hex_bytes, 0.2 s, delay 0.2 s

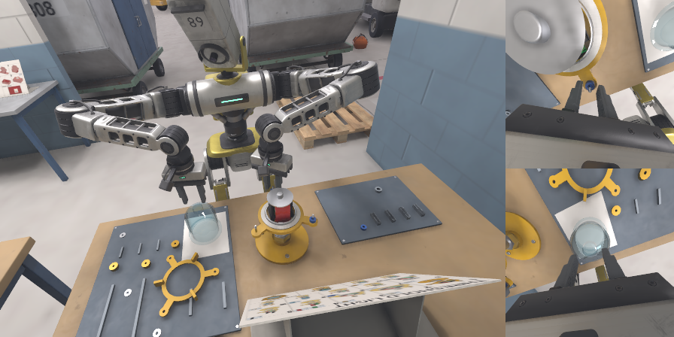R -229 518 521, 0 100 0, -100 0 1, 45. L 11 530 562, 0 100 0, -87 0 49, 27. Base. Camera 676, -6 63 78, 100 10 0

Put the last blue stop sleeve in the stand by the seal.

800800800800800800973780644808800800800C1D800800800
